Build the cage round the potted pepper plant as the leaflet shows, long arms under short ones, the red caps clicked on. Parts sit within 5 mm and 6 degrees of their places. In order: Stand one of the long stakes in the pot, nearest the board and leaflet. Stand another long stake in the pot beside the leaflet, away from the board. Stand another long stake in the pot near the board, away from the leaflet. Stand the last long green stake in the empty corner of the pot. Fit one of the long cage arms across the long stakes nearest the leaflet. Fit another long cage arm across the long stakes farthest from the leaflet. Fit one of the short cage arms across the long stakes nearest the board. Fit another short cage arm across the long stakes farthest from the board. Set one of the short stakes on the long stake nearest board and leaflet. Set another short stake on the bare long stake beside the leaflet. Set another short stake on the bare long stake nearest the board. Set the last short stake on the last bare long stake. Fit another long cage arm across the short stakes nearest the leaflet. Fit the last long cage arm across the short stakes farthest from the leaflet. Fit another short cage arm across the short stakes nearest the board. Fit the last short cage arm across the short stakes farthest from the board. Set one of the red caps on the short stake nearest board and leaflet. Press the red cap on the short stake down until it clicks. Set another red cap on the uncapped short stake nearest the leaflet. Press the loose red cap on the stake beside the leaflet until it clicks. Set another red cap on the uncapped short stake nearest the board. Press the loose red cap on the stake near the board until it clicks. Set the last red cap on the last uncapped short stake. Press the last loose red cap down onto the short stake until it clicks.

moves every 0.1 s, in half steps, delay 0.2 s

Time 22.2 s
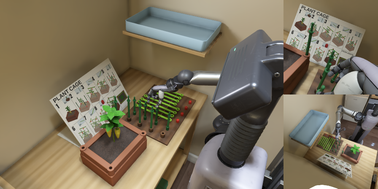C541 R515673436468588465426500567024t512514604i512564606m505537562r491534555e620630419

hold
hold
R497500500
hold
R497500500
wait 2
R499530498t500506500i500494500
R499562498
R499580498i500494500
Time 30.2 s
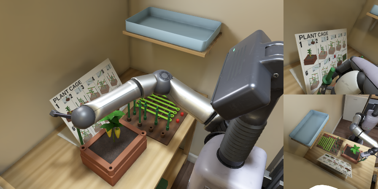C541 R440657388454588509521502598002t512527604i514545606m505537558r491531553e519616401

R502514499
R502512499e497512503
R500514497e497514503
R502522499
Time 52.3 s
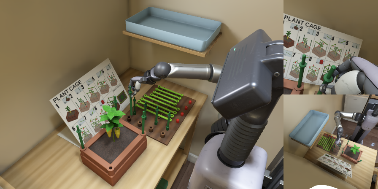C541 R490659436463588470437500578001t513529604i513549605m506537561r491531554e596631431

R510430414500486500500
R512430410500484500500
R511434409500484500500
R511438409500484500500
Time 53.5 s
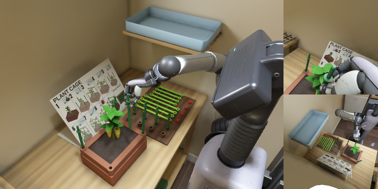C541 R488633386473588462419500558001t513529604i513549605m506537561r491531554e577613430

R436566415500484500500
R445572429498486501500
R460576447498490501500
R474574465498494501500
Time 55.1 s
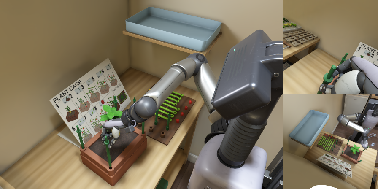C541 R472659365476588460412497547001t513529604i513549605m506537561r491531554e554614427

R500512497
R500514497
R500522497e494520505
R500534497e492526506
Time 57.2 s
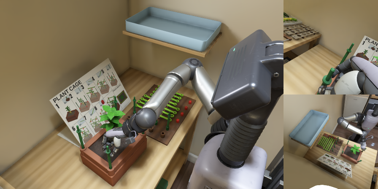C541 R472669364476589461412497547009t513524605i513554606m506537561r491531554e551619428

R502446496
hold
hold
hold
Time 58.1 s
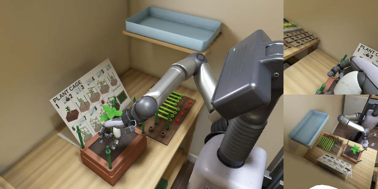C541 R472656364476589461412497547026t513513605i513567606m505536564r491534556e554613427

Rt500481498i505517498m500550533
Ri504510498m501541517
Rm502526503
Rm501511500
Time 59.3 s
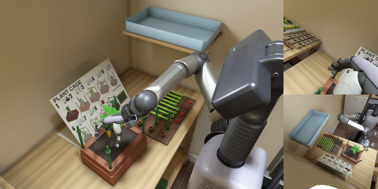C541 R473648365480590461408497539060t513503605i520575606m505577606r491534556e557610427

R536386519510464497500t500513500i500489500m500488500
R541416528510470497500t500511500i500488500m500487500
R548458543509472498500t500510500i500488500m500488500
R559500563509470498500t500505500i500493500m500494500e561546528
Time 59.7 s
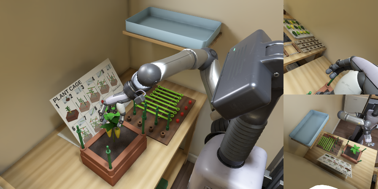C541 R478630368489592463403497522035t512516605i520564606m505564606r491534556e562607427

R570532577510466497500t500504500i500496500m500496500e579566534
R579552585512464498500t500501499i500498499m500498499e591576529
R582562588513462500500t501505499i500496499m500496499r500500498
R583566587513462500500t500502500i500499500m500500499r500500499
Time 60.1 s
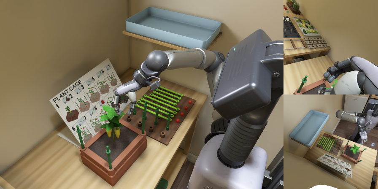C541 R490631381497594467400498502019t512523605i520554606m505554606r491534556e576616432

R583570587514460499500i500501500
R582572585513460500500r500500501
R581574584514460501500i500501500
R578576584513462503500
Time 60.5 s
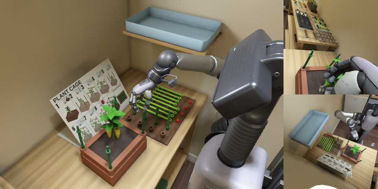C541 R505643396504596474402498480016t513525605i520553605m505554605r491534555e593627432

R574580584513462503500
R569582585513460503500
R565584589514460504500
R559586591514460504500
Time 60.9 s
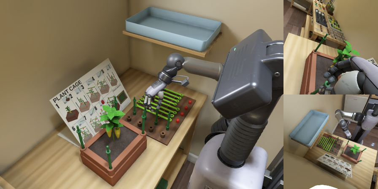C541 R518656410507598481409498458016t513525605i520554605m505554605r491534556e606635428

R554586595512462506500
R545588597512460506500
R539588599511460507500
R532588603512460508500
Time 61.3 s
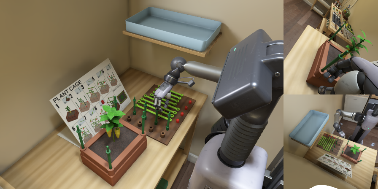C541 R527669425507599489419499441016t513525605i520554605m505554605r491534556e610638426

R528588604510462510500
R523590605510462510500
R517596594509464508500
R507606579508472507500
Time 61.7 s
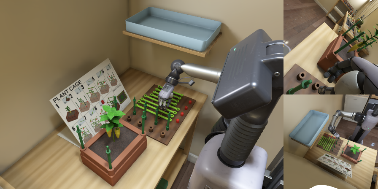C541 R533686444503600496436499423016t513525605i520554605m505554605r491534556e606638428

R500612554507480505500
R495608532
R494584515e461520509
R495550504
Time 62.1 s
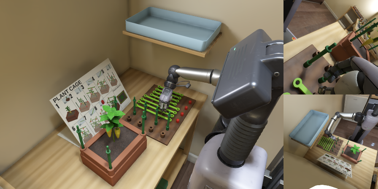C541 R534702455501600499447499415016t513525605i520554605m505554605r491534556e598638431

hold
hold
hold
hold
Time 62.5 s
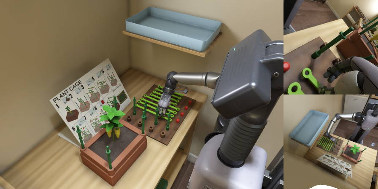C541 R533711457500600500448500415016t513525605i520554605m505554605r491534556e594640432

R500512497
R500526497
R500534497
R499530498
R499522498
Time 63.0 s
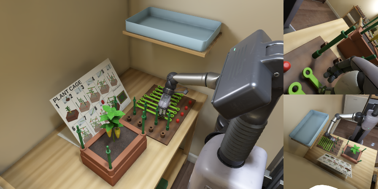C541 R533713456500600500448500415016t513525605i520554605m505554605r491534556e593641432

R500514497
hold
hold
hold
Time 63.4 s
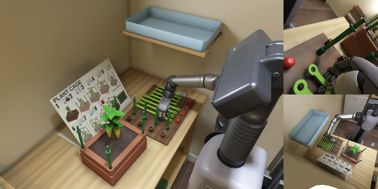C541 R533718456500600500448500415016t513525605i520554605m505554605r491534556e591642433

R499498498500502500500t500505500i500496500m500497501
Ri500495500m500496501
Rt500505500i500495500m500496500
Rt500505500i500494500m500494500
Rt500500499i500500499m500496500
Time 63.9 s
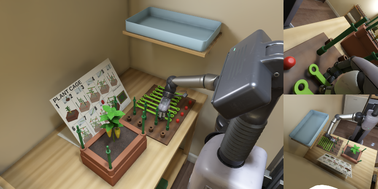C541 R533718456500600500447500415011t513528605i520551606m505551606r491534556e592642433

Rt501511497i499495498m500495498r500500499
Rt502521492i498492496m499492495r500500497
R499500498t503528487i498488495m499489493
Rt503526488
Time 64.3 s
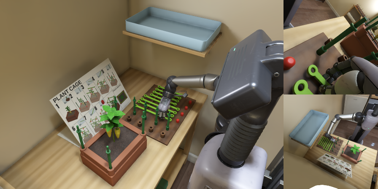C541 R533718456500600500447500415009t512528605i520549605m505549606r491534555e592642433

Ri498487495m499488494r500500498
Rt503524489r500500498
Rr500500498
hold
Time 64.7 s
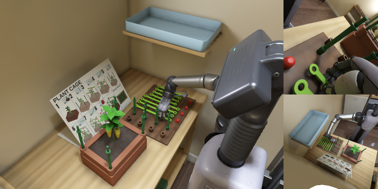C541 R533718456500600500447500415006t513531604i521549605m504550605r491534552e591642433

Rr500500498
Rr500497500
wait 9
R500484497
R500468497
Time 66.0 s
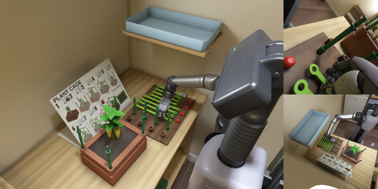C541 R533718456500600500447500415006t513530604i521549605m504549605r491531551e591642433

R500448497
R500436497
R499436498
R500446500
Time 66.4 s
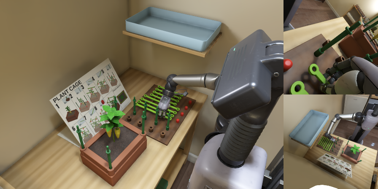C541 R533712456500600500447500415006t513530604i521549605m504549605r491531551e594640432

R500466500
R500482497
hold
hold
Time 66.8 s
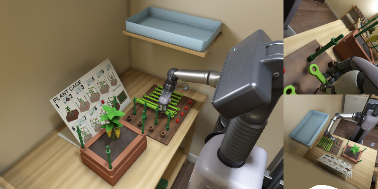C541 R533704456500600500447500415006t513530604i521549605m504549605r491531551e596639432

hold
R501478494
R502454490500502500500
R502426477500510500500
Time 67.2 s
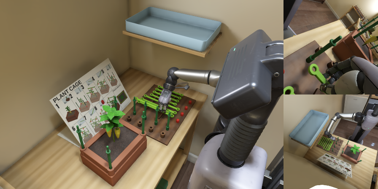C541 R533703456500600500447500415006t513530604i521549605m504549605r491531551e596639432

R504410461500520500500
R499404442500530500500
R490402428500536500500
R477408418500540500500
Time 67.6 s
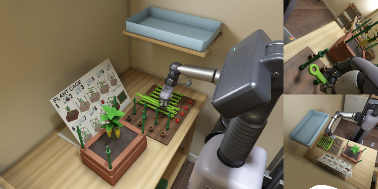C541 R534690451500600500440500420006t512530604i521549605m504549605r491531551e605638428

R465414412498542501500
R449420412498542501500
R437422412498544501500
R425420417498544501500
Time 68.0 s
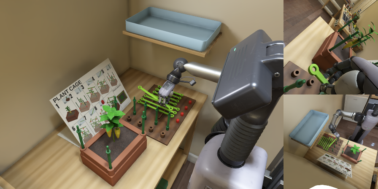C541 R529675437500600500423500437006t512530604i521549605m504549605r491531551e612639425

R417418423498546501500
R409416432498546501500
R405416440498546501500
R402416446498544501500
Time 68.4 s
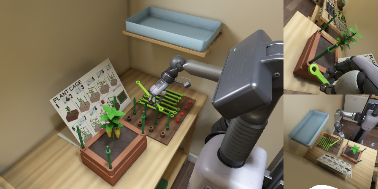C541 R517664426500600500410500456006t512530604i521549605m504549605r491531551e609637426

R400416450498544501500e403452527
R395418454500546503500
R393422453500546503500
R388430454500546503500
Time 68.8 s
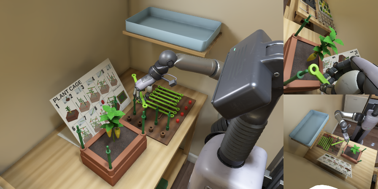C541 R499648416499600500401499483006t512530604i521549605m504549605r491531551e591628432

R384438452501546502500
R380452450501546502500
R378464447501546502500
R376482446501544502500e373452454
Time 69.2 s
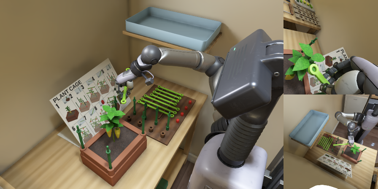C541 R479637409499600501401499510006t512530604i521549605m504549605r491531551e570616432

R379498446500544503500e376464446
R389516449500540503500e387478443
R401530454501538502500e399486443
R420546462501534502500
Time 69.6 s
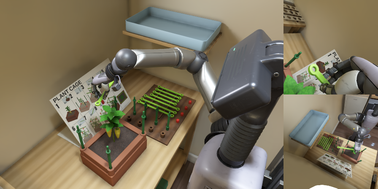C541 R461635402499600501405498532006t512530604i521549605m504549605r491531551e554610426

R436560469501532502500
R457574478501530502500
R473576486501528502500
R488554492
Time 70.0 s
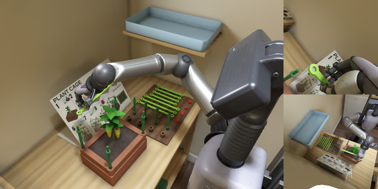C541 R447643396499600501414498550006t512530604i521549605m504549605r491531551e538608417

R496528495500510500500
hold
hold
hold
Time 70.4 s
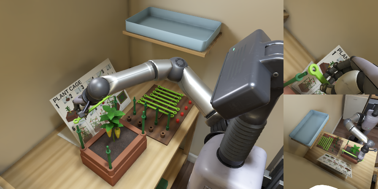C541 R445652395499600502419498559006t512530604i521549605m504549605r491531551e533610414

R500498497
R500500497501500502500
R500514497e498512504
R500526497e498518507
R500528497
R500522497
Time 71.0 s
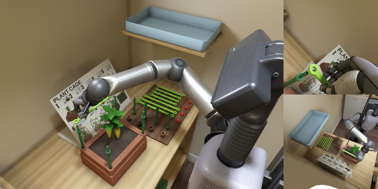C541 R445654395498600502420497559006t512530604i521549605m504549605r491531551e533612414

R500514497
R502510496
R500508497
R500510497
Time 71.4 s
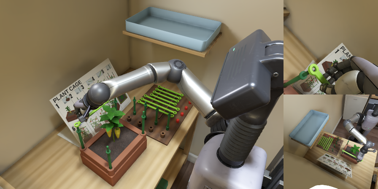C541 R445657395498600502420497559006t512530604i521549605m504549605r491531551e532613415

R500518497
R500524497
R502530499
R502528499
